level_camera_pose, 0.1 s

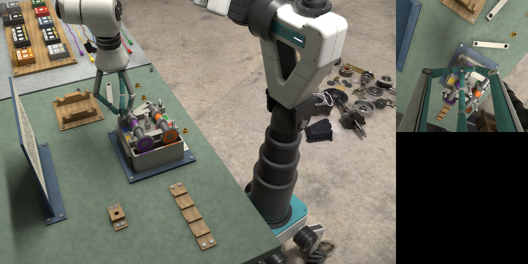R -215 647 800, 0 100 0, 90 0 44, 8, tips 0 -12 199, 9 5 199, -8 4 199. Camera 777, 0 68 74, 100 0 0
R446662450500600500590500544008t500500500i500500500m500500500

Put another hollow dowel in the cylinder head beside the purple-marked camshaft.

R446664450500600500590500544000t500506498i492494497m508496497
